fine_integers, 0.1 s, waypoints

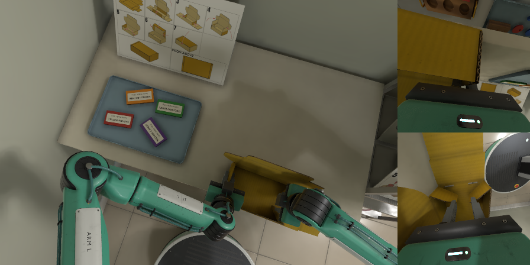R 499 -84 885, 0 7 -100, -100 1 0, 35. L 534 94 856, 72 -2 -70, 2 100 -2, 10. Base. Camera 443 180 1798, 21 6 -98, 30 -95 1
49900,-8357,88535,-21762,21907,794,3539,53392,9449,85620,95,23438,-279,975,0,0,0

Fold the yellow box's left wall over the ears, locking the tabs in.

50467,-8369,87929,-21665,21936,775,3598,54790,9681,85533,156,23477,-206,650,-39,38,0
